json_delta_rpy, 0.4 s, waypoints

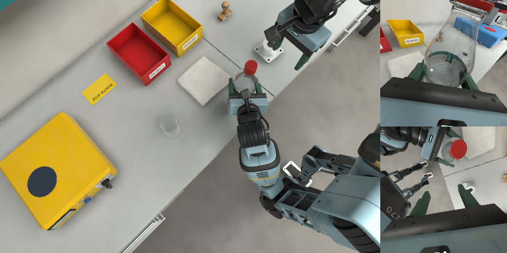R 424 48 311, -2 0 -100, 99 -10 -2, 68. L 492 108 150, 68 -65 -34, -69 -72 0, 71. Camera 315 458 880, 25 -16 -95, -69 -72 -6

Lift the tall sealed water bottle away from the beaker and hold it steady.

{"right": {"position": {"x": 35.7, "y": 27.8, "z": -23.6}, "rotation": {"roll": -0.1, "pitch": -0.4, "yaw": -0.2}}, "left": {"position": {"x": 1.4, "y": -27.0, "z": -33.1}, "rotation": {"roll": 0.0, "pitch": 0.1, "yaw": -0.3}, "grip": 0.62}}
